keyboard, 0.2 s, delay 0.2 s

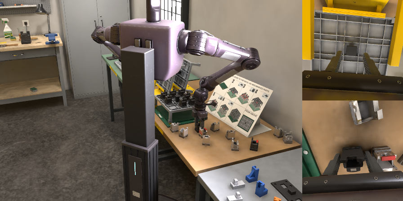R 274 881 1573, 0 100 0, 31 -1 -95, 57. L 24 721 2146, 82 49 30, -34 0 94, 50. Base. Camera 906, -1 41 91, 100 2 0

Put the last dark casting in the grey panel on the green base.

R> f1 x25
